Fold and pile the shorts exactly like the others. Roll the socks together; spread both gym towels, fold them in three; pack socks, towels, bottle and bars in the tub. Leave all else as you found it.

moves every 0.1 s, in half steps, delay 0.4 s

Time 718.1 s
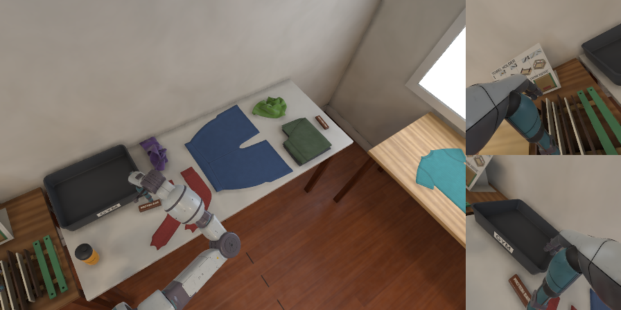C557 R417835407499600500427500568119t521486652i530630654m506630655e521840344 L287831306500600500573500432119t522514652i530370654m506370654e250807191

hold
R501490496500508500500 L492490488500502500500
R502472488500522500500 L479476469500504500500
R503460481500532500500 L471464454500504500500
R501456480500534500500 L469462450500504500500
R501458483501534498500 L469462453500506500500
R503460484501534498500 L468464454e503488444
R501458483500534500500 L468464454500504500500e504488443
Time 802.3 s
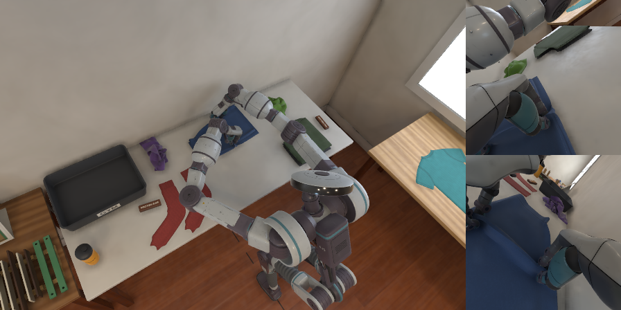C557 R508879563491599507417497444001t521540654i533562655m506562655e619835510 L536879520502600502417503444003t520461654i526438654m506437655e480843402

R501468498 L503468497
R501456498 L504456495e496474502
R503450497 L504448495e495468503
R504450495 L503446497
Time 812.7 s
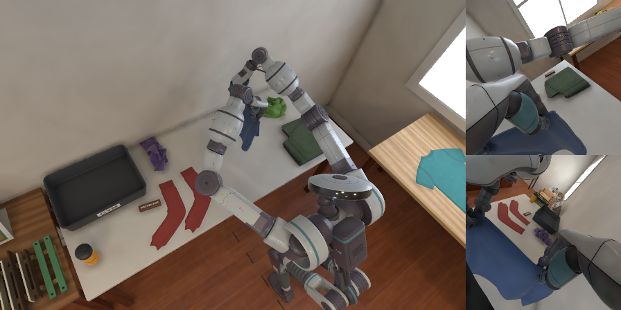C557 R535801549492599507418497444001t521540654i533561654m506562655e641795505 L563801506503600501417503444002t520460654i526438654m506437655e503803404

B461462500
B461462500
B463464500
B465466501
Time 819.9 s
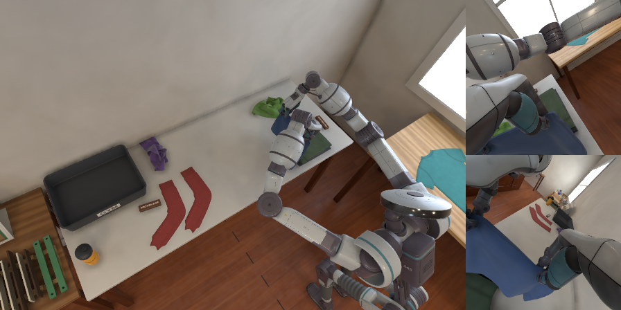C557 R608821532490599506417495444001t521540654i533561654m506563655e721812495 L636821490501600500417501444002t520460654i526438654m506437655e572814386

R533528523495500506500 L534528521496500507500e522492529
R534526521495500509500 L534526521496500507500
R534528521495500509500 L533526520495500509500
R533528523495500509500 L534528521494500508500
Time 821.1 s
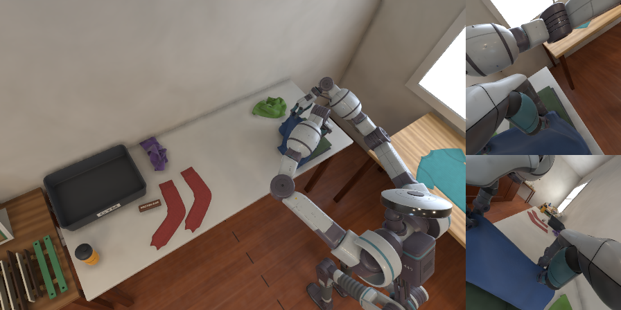C557 R629838547474596495420475446001t521541654i533561654m506563655e743830501 L658838504484598489419481445002t520461654i526439654m506437655e589812407

R534528521494500510500 L533526520494500510500
R534530521494500510500 L534526521494500510500
R531530522492500509500 L536528523495500509500
R531530522494500508500e515514497 L534528521495500509500
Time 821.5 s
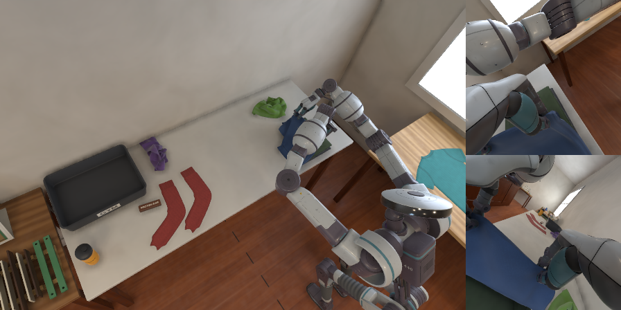C557 R636844551468594491422468447001t521541654i533561654m506563655e748835501 L665844509478596485420474446002t520461654i526439654m506437655e596811414

R531528522495500509500e517512499 L533528520494500510500
R534528521495500509500 L533528520495500512500
R534530521494500510500 L534528521497500510500
R530528520495500509500 L531526519495500509500
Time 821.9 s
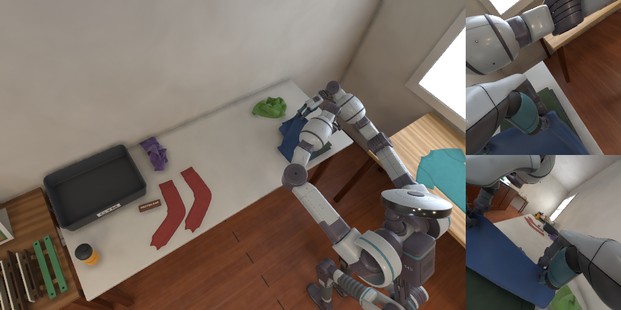C557 R643850556461591486424459449001t521541654i533561655m506563655e752841500 L671850513472594480422466448002t520461654i526439654m506437655e605811421

R527528518494500508500 L528526516495500509500t504469489
R525524516494500508500 L527524518496500507500e544496522
R525526516495500506500 L527524518496500507500
R527526518496500507500 L528524516496502507500
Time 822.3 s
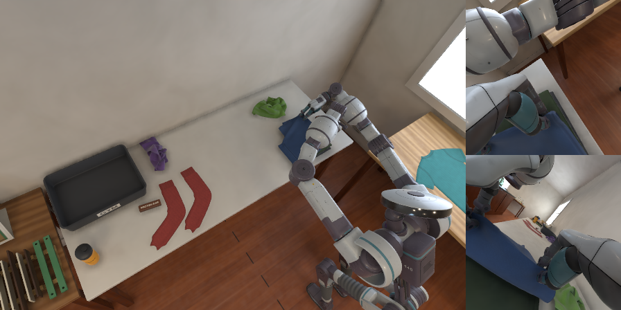C557 R650856560454587483427452451001t521541654i533561655m506563655e755844500 L678856518465591476425458449002t520461654i526439654m506437655e615811428

R527528518496500507500 L528528516495502509500
R527528518495500506500 L527526518495500509500m500509495
R524524515495500506500 L528524516496500507500
R515514510 L518514510
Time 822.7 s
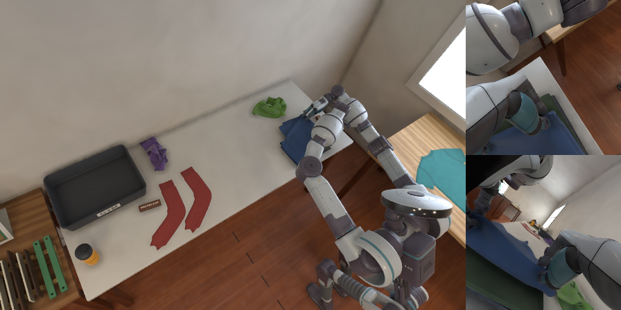C557 R655861564449584479430446453001t521541654i533561655m506563655e756847499 L683861522460587472428452451002t520461654i526439654m506437655e625811433

R505504504499500502500 L506504502500500503500
hold
hold
hold
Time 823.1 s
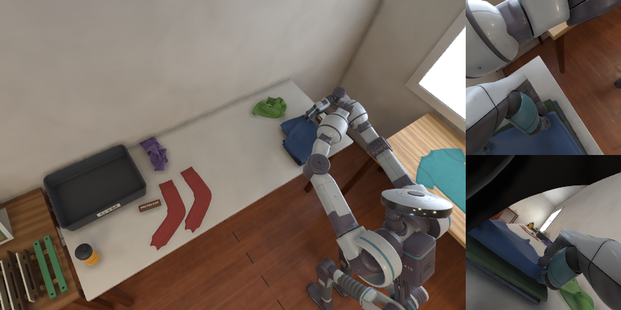C557 R660867568445580476434440455001t521541654i533561655m506563655e755849499 L689867525455584469430446453002t520461654i526439654m505437654e636812437

L502502501
R503502503t503526491i496487494m501494496 L503502503t504474491i503514494m501505497
R506502505t502510497i498502499m500506499 L507504504t503489496i504498499m501493499
R508502506t501494499i498518500m500515499 L509504505t501504499i503483502m501485500
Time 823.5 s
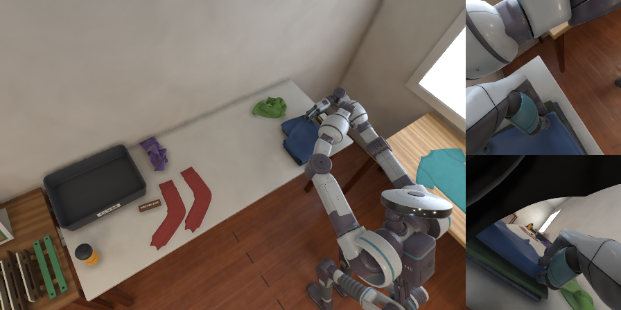C557 R661867568444579475434440455001t521541654i533561655m506563655e754849499 L689867525454583469431445453002t520461654i526439654m505437654e637812438

R507504504t501488500i499521500m500518500 L510504506t501510500i501479501m501480501
R506502502t500486500i499520499m500519500 Lt500513501i500480500m500484500
Rt500492500i499511499m500510500 L503500503t500508501i500488499m500491500
Rt500498500i500503500m500503500 Lt500502500i500496499
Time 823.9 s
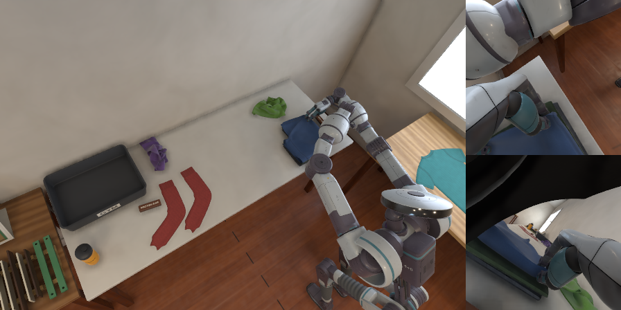C557 R661868568444579475434440455003t520542653i531564655m506565655e754848499 L690868526454583469431445453004t521460653i528438655m505435654e638813438

L500500500
hold
R502500501t500501500i500499500 L502500501
hold
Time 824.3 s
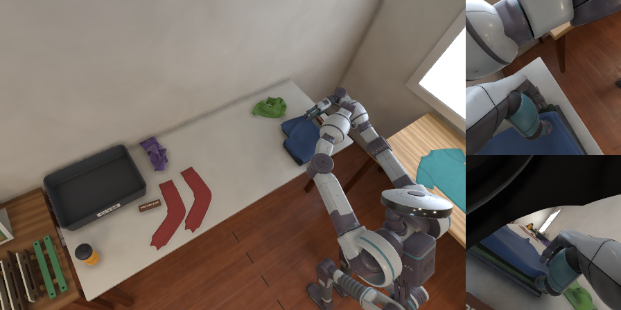C557 R663868569444579475434440455035t521530653i530585654m506585654e754848499 L692868527454583469431445453033t521469653i529416655m506415654e640813439

R503498503 L504498501
R509486508 L509486505
R517472511 L517472511
R522464514 L521464513
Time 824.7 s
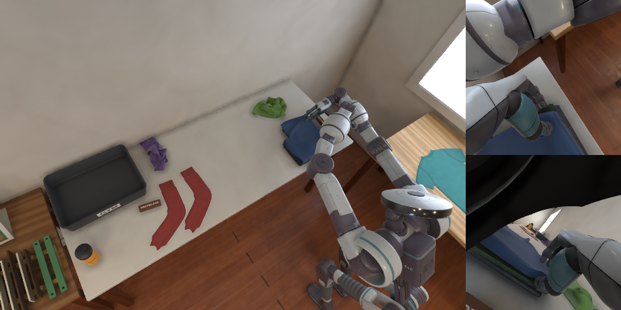C557 R663868569444579475434440455036t521530653i530586655m506586654e754848499 L692868527454583469431445453036t521470653i529414655m506414654e640813439

R525464514 L524462512e535474506
R522462514 L521462513e535472506
R520468514 L518466513e533476505
R511480509 L511480509
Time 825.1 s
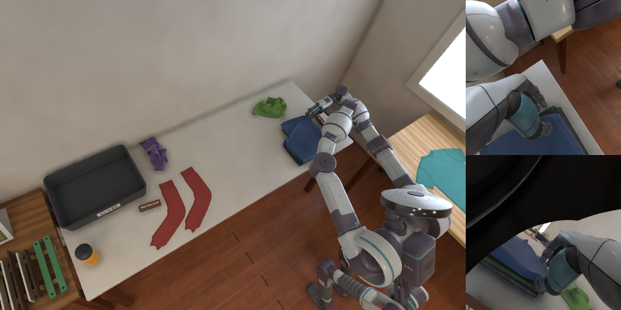C557 R665864571444579475434440455035t521530653i530586655m506586654e754845499 L694865529454583469431445453036t521470653i529414655m506414654e643812439

hold
R500500500
hold
hold
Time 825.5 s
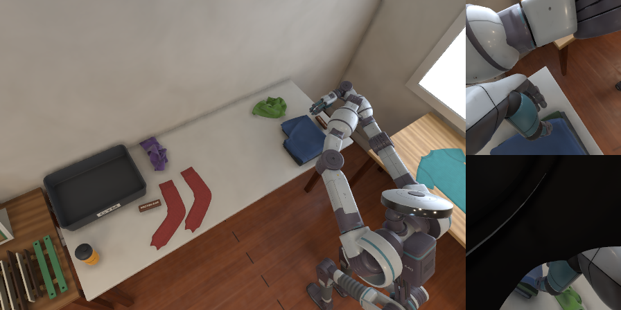C557 R670857574444579475434439455035t521530653i530586654m506586654e754839501 L698857531454583469431445453036t521470653i529414655m506414654e651806441

L501500498
R506488500500504494500 L488490492504496498500
R515468497499512486500e558506503 L464468477512488492500
R524450494500518482500 L445450463519480487500e368474461
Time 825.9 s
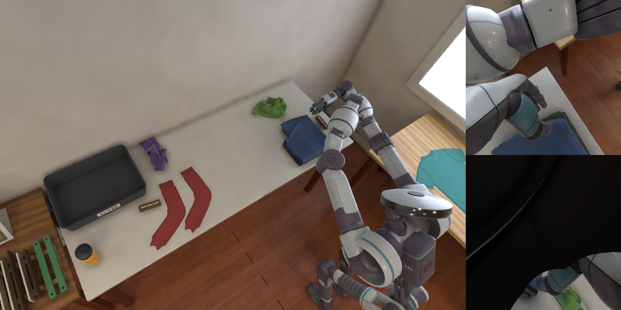C557 R670857574444579475434440455035t521530653i530586654m506586654e753839501 L698857532454583469431445453036t521470653i529414655m506414654e652806441

R525444490500520479500 L437444457520478486500e362468446
R525446490500520479500 L438446455520478486500e373470442
R525448492498520480500 L441448458520478486500
R525454495497520479500 L440452459517476486500
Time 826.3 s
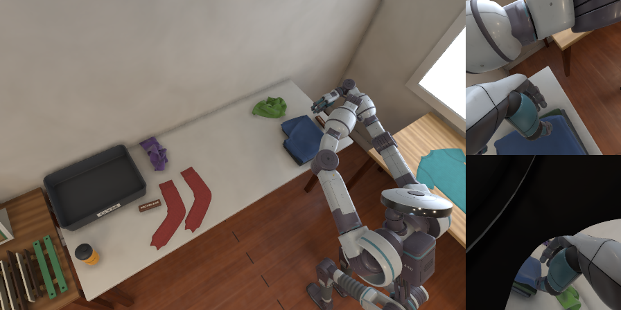C557 R673853574449583478427444459035t521530653i530586654m506586654e759839501 L694853529458586472432450446036t521470653i529414655m506414654e643805439

R524446497498520480500 L440446462517478486500
R523452488498522480500 L437454457516478487500
R522464477499526486500 L435464453512476492500e420492434
R522472469499530489500 L432476453508476494500e428486433
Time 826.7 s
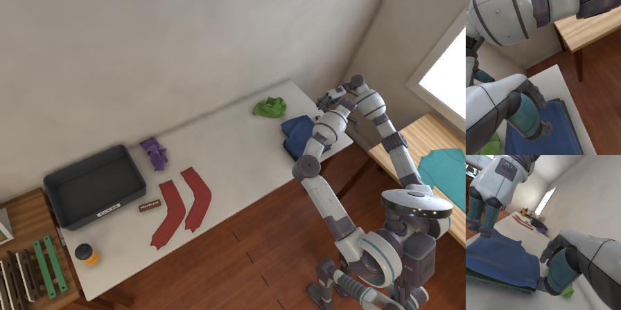C557 R678842572460590484414457471035t521530653i530586654m506586654e773837501 L682842520471594480438466429036t521470653i529414655m506414654e616799427

R522476469499532489500 L433478456505478494500
R520476467499532489500 L431476454505478494500
R519478466498530490500 L430478453505476494500
R517474467498530490500 L428476455507476495500e447492433
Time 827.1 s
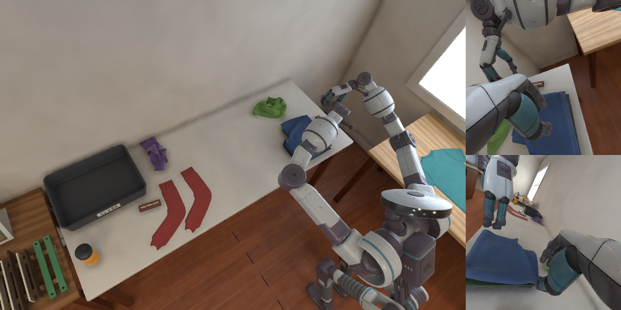C557 R683833569471595490406469488035t521530653i530586654m506586654e784833500 L669833510481597487449479416036t521470653i529414655m506414654e597797413

R519474469499530489500e550480488 L430476453507476495500e448490429
R520476467499532489500e549472486 L431476452505478494500e452494427
R520470467499532489500 L432472453505478494500
R519476466499530489500 L432478453507476495500
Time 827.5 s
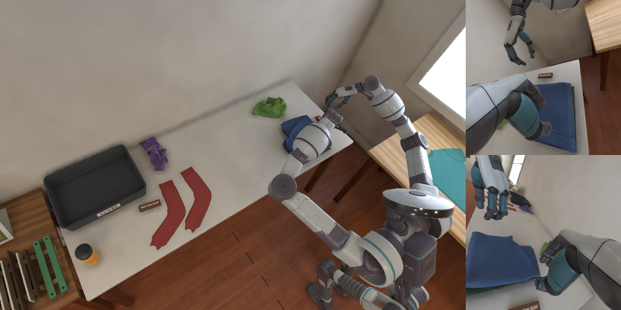C557 R688828562477597495403478511035t521530653i530586654m506586654e798830497 L655828500487599489464485408036t521470653i529414655m506414654e583796398

R517476467499530489500 L431478454507476495500
R519478469498530487500e512490495 L430478453507478495500e466496426
R518474470498530487500e512474495 L431478452505478494500e470494424
R519476469499532486500 L431476452507476495500
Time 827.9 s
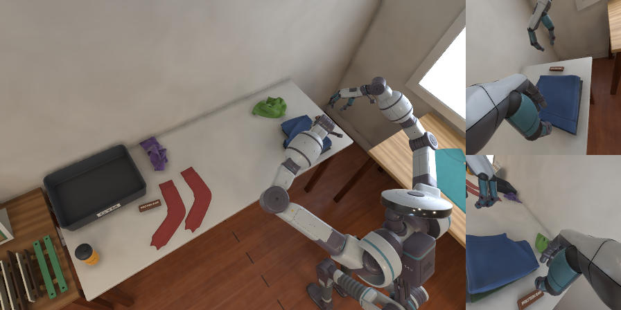C557 R692823555485599499407487534035t521530653i530586654m506586654e808825494 L641823490493599493479492403036t521470653i529414655m506414654e573795382

R519474469500532487500 L431476452507476495500
R514482475501524490500 L446482465504482498500
L475492484501492498500
hold
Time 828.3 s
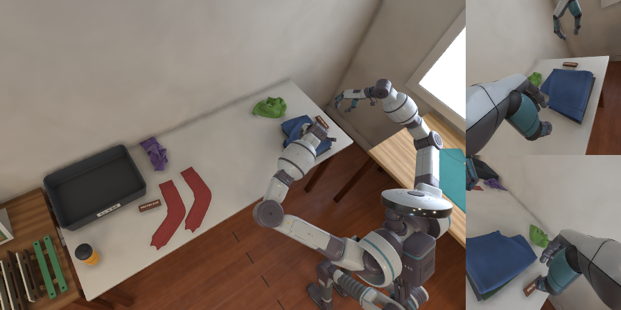C557 R697818549494600500416495555035t521530653i530586654m506586654e812821492 L626819480498600497496497400036t521470653i529414655m506414654e565795366

R502502504498500499500
R500500500
L498498499
hold
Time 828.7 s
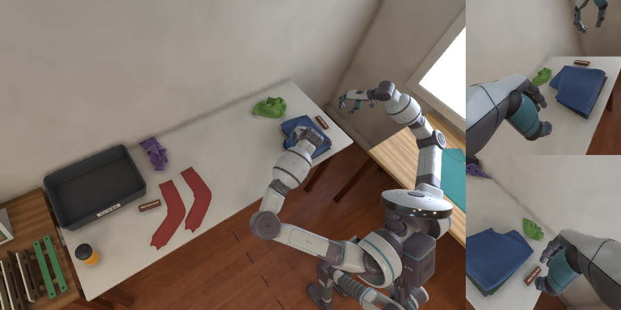C557 R699815545499600501425499566035t521530653i530586654m506586654e813817492 L617815474501600501507501400036t521470653i529414655m506414654e561796355

hold
R500502500 L499500502
hold
hold
